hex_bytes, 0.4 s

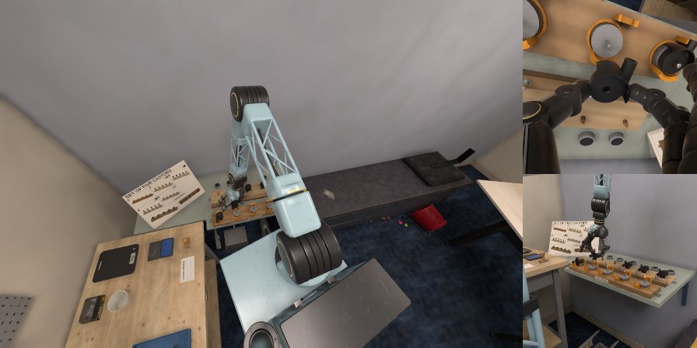R -184 1063 573, -18 98 -2, -87 -17 -45, 44, tips 0 -35 176, 30 94 176, 0 32 177, -30 99 175. Base. Camera 2047, 0 79 61, 100 0 0

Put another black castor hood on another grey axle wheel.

A018658BE8BB8327C3CF7800800800800800800800800800800800800800800800
